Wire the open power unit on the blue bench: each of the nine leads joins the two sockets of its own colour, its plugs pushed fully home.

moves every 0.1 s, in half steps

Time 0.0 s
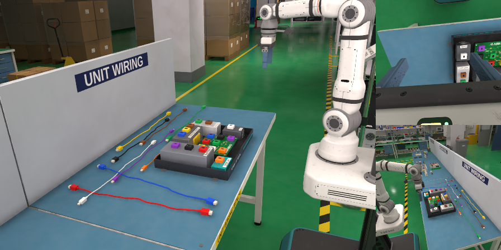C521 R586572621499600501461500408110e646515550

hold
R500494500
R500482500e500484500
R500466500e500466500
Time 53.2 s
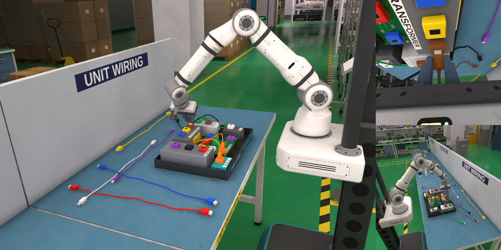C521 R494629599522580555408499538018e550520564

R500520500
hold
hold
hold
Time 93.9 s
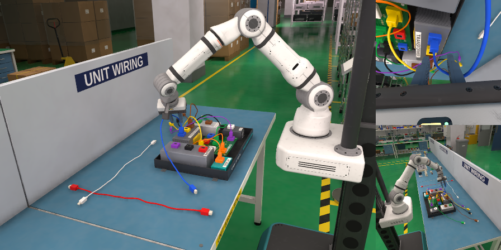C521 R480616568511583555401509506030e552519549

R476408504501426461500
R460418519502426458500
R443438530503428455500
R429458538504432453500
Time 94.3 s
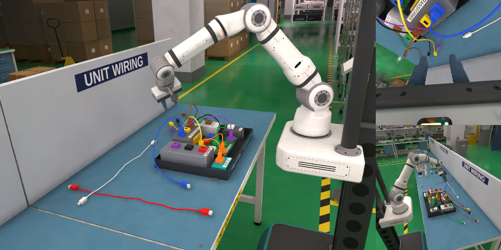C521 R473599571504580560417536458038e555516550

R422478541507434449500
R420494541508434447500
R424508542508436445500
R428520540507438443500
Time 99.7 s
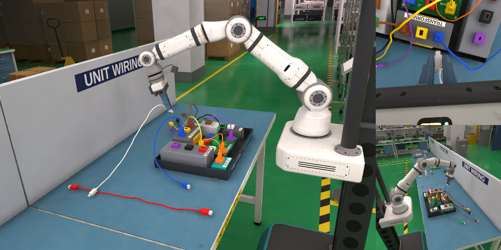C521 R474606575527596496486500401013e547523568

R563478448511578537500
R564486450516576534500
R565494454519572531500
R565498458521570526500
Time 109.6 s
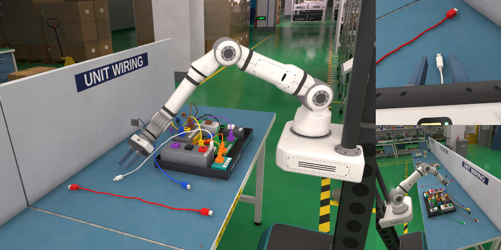C521 R428643520434556450440500580038e532545554

hold
R491516493505496496489
R482532488506492493500
R481544486506492493500
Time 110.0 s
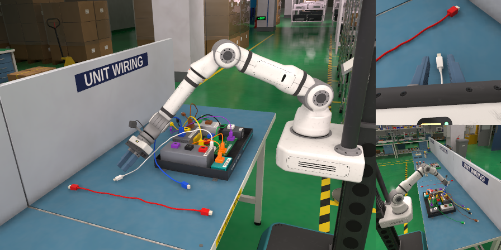C521 R426646519437559450438500578027e530548554

R485542491503494497500
R493534492
R494524496
R499514498
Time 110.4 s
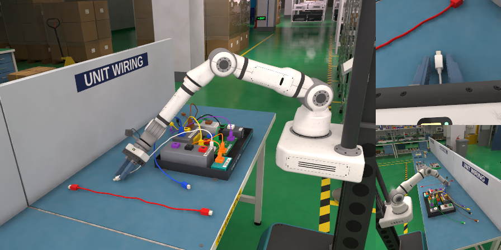C521 R424654517439560449436500577027e527555553

hold
hold
R500502500502500499473
hold
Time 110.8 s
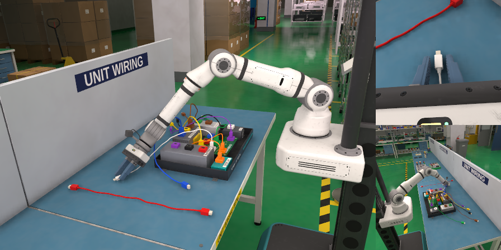C521 R424654517439560449436500577027e527555553

hold
hold
hold
hold
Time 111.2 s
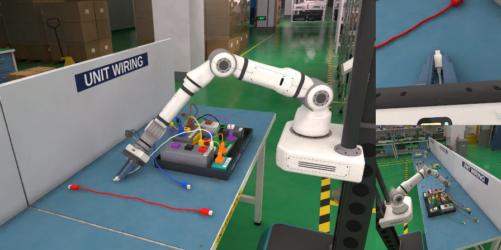C521 R424654517439560449436500576013e527555553

hold
hold
R501466502502496506500
R508430503508490514500
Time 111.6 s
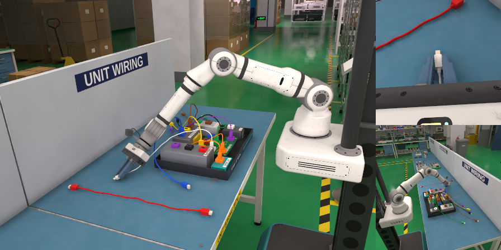C521 R424650518438560448434497575013e528554553

R529396514521474524500
R557394529536460531500
R578404544546448533500
R595420552549444534500
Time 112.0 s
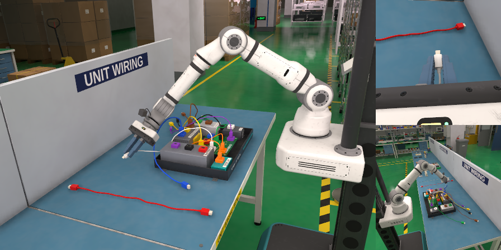C521 R436631524440560447421465550013e537535557

R603434557550440533500
R605442556551440535500
R603446555549440536500
R598450555547440537500
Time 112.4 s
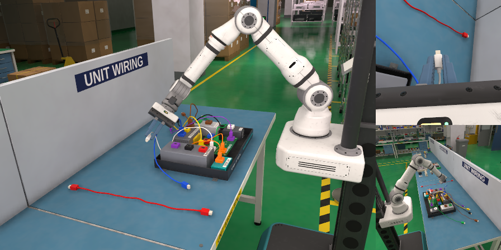C521 R456619535446564446423436500013e552518563

R598454555547438535500
R599460557546438538500
R600464559546438538500
R599470563546438538500
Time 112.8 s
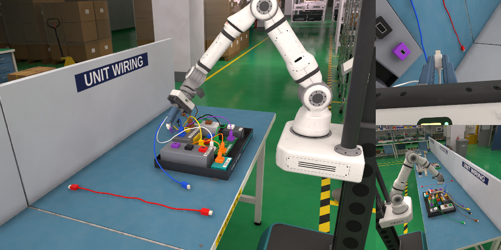C521 R473612545450568446448427456013e567507568

R600478565545436536500
R602484569545436536500
R605490572544434534500
R608496575544434534500
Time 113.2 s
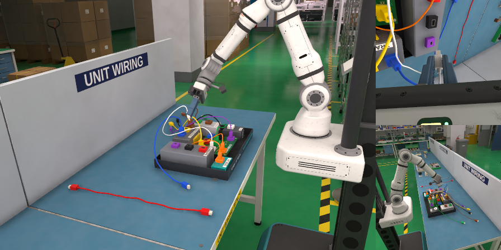C521 R496608560457573448499442419013e582499571

R611502580541434533500
R610504585541436533500
R608508590539438532500
R604512596537440528500
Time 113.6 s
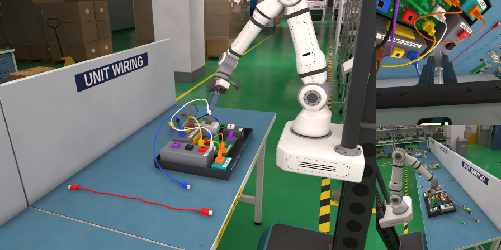C521 R515609575460578451541467415013e594495574

R596520603534444525500
R590524608531448524500
R580532612526450522500
R571542611523452519500
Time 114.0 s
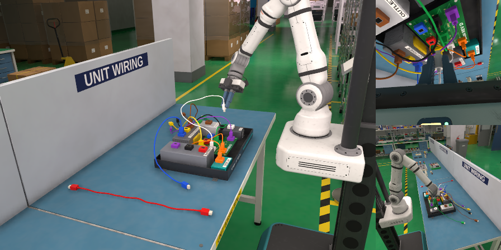C521 R535614599464582454576497435013e599496581

R558564595514452514500
R547580572506452508500
R525582531496462502500
R508570499492476497500
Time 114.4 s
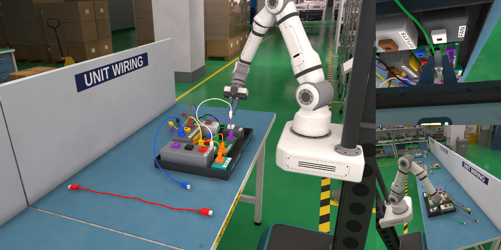C521 R543629610474581447591502459013e591503599

R500542485
R499516492499496498500
hold
hold
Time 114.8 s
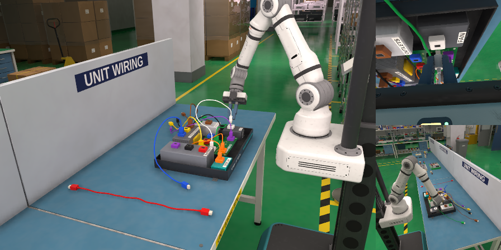C521 R543633609477581445592500462013e587507603

hold
hold
hold
R501504502489500505500
R501508502479500511500
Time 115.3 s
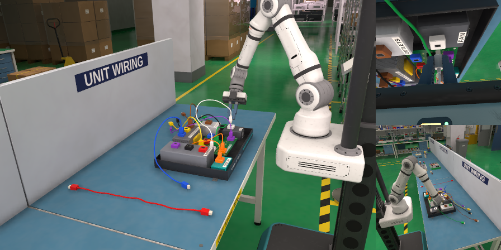C521 R543633609476579444592500462013e587507604

R501512502482500509500
R500510500
R501506497
R502508499
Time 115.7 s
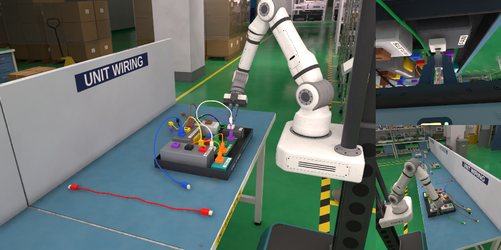C521 R543635609473574438592501462013e585511609

R499506498
hold
R497500493498500501500
R496502491
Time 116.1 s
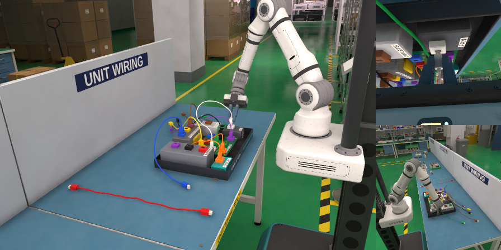C521 R543636609473574438592501462013e585511609

R499502492
R500502494
R498504494
R496506495
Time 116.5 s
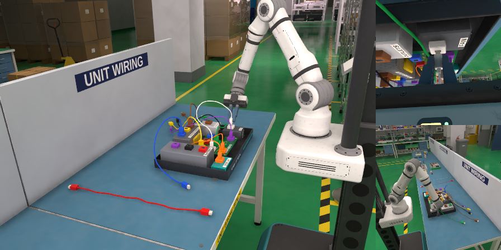C521 R543636609473574438592502462013e585511609

R498510494
R498514494
hold
hold
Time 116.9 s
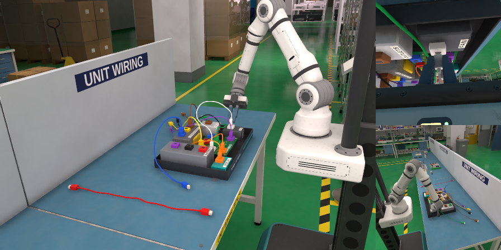C521 R543637609473573437592502462013e585512610

R498518494
R498526494
R498526494
hold
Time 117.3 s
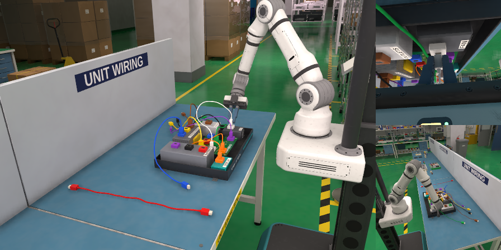C521 R543637609472572436592502462013e584513612

R498518494
R498512496
R498510496
hold
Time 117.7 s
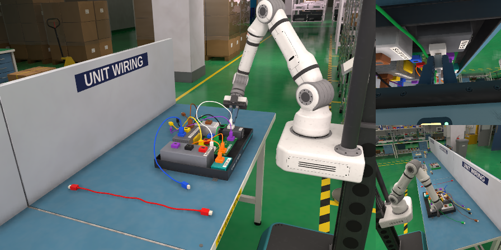C521 R543637609473573437592502462013e584513611

hold
R498516494507500495500
R498522494510500494500
R498522494510500494500
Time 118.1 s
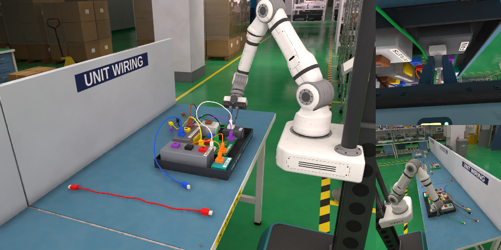C521 R543638609474575440592501462013e584512610

hold
R498508496
R498502496
hold
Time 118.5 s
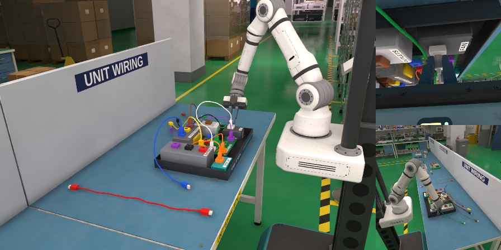C521 R543638609475577441592500462013e584512609

hold
R500500500
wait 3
R500500500500500500517
hold
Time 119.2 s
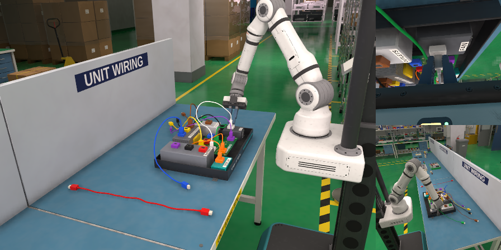C521 R543638609475577441592500462013e584511609

hold
hold
hold
hold
R500498500
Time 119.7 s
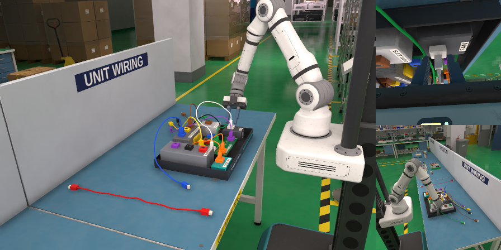C521 R543638609475577441592500462030e584511609

R505476513
R512448530502502499500
R513414536509510496500
R508392525516518491500
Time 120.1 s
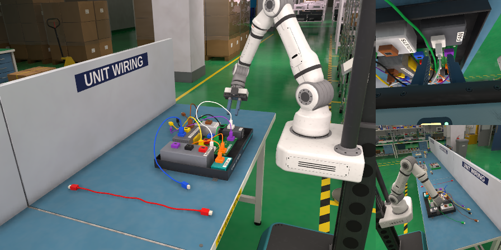C521 R544626614474579445591500458030e590506604

R495384493521524489500
R481392460524526486508
R468418427525526483500
R460446402525528481500
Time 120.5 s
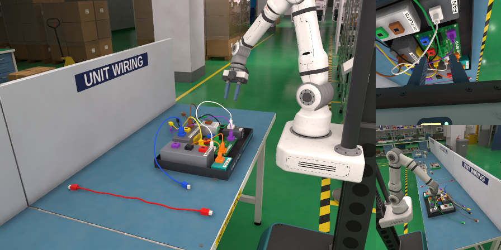C521 R540606604475590464582500442038e604494579

R459472394523528482500
R462486397523528482500
R463496405520526481500
R465502410518526482500
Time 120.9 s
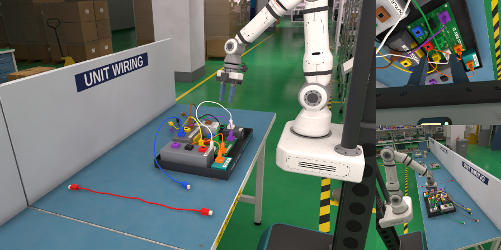C521 R533604584482597483569500428038e611491565

R467504414516526481500
R468502411515526479500
R467502403516528476500
R464502396517530473500
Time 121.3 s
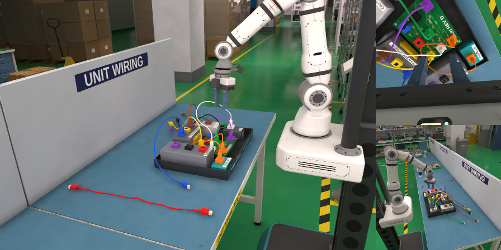C521 R526604565495600497555500416038e606492562

R463500388516532470500
R460500382515534468500
R461500378514536466500
R459500374513538464500
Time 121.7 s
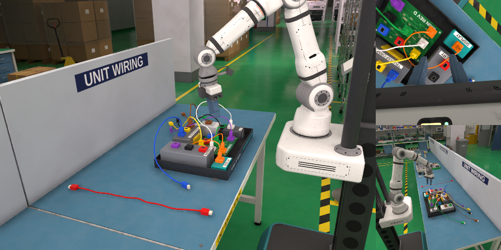C521 R518604541518598506533500406038e588497554

R461504373511536463500
R461512373506536463500
R461522373504536462500
R462530375502536462500
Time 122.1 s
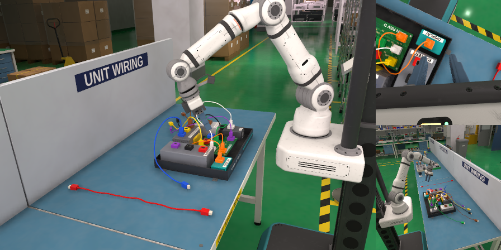C521 R512606519541591505513500401038e565509542

R463540377500534463500
R463548379498534464500
R462558381495532466500
R461564384493532468500
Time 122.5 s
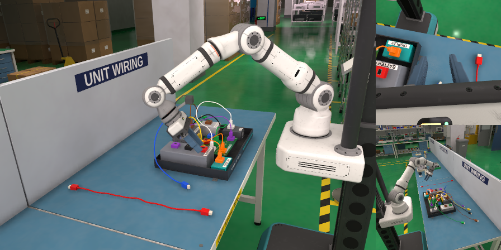C521 R503616491564576492488500401038e546531530

R465570387492530471500
R468574390492530471500
R478582399491528473500
R490588411490526476500
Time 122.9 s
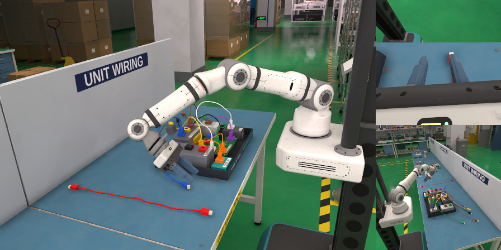C521 R498631470575562477470501405038e534559521

R505582438491518484500
R514570466494510492500
R514542486
R507518497
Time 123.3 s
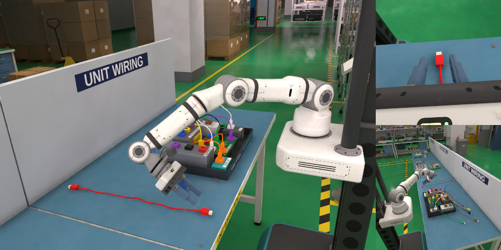C521 R501643463577557471464500407038e532572517

hold
hold
R498500501
R500502500500500500495
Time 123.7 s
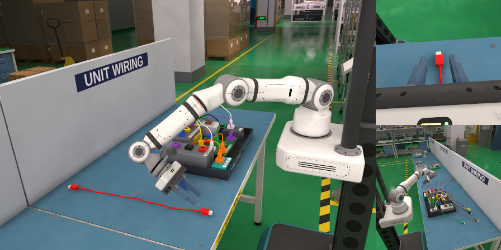C521 R500643463577557470464499407038e532572517

R509512496500498500500
R522526491500496500500
R528538489500496500500
R525542492
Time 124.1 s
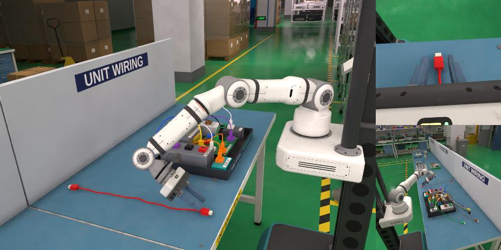C521 R504649461577557472466499406033e532573516

R516538496
R509530496
R504518498
hold
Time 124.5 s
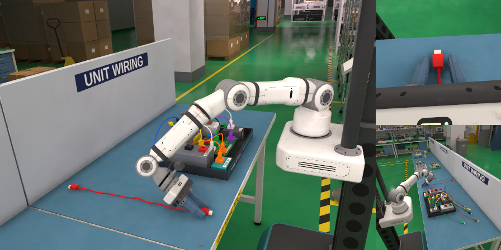C521 R506654461577557472466499406033e532576515

hold
R500500500500498500467
hold
hold
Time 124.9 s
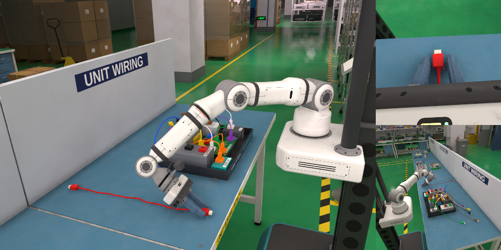C521 R506654461578557472467499406024e532576515

hold
hold
hold
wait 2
R498466501501502502500
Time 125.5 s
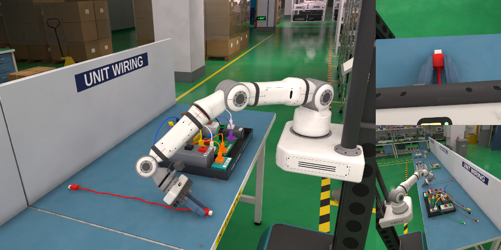C521 R506654461578557472467499406018e532576514

R498430501502506506500
R494394502507518517500
R495382504514534529500
R490372508520546539500
